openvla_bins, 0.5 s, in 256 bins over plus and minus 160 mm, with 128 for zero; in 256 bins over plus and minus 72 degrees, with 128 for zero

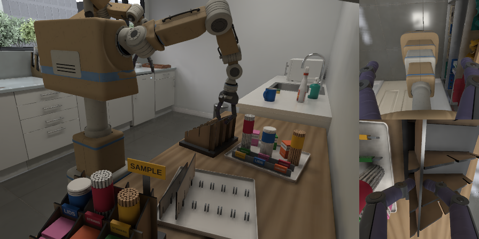R 209 5 1030, -11 91 39, -77 -33 55, 12, tips 0 -14 145, 0 14 146. L -216 -299 1277, -3 95 32, 85 19 -49, 126, tips 0 75 146, 0 -74 147. Base. Camera 1309, 3 -95 -32

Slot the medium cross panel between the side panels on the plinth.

128 105 118 128 128 128 29 128 128 128 128 128 128 128 128 128 128 128 128 255 128 128 128 128 128 128 128 128 128
